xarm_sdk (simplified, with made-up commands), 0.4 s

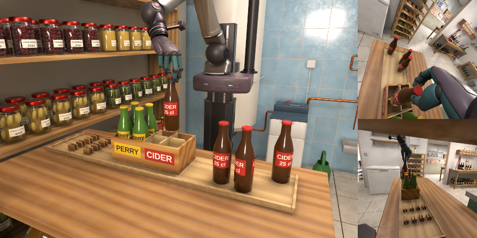R 590 -46 299, 0 0 -100, 68 74 0, 19, tips 14 29 124, 24 62 125, 6 64 126, -10 43 55, -22 42 51. Camera 1387 251 410, -91 -31 -28, -32 95 0
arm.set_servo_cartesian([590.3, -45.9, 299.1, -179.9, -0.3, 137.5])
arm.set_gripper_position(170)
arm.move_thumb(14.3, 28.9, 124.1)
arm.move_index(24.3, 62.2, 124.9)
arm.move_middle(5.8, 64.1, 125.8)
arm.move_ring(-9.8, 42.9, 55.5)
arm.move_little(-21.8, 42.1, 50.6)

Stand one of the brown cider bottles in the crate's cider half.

arm.set_servo_cartesian([586.7, -73.7, 291.3, -179.8, -0.2, 137.5])
arm.set_gripper_position(39)
arm.move_thumb(15.7, 49.6, 117.7)
arm.move_index(22.6, 54.2, 122.1)
arm.move_middle(5.8, 51.6, 120.4)
arm.move_ring(-10.0, 42.9, 55.7)
arm.move_little(-21.3, 41.8, 50.8)
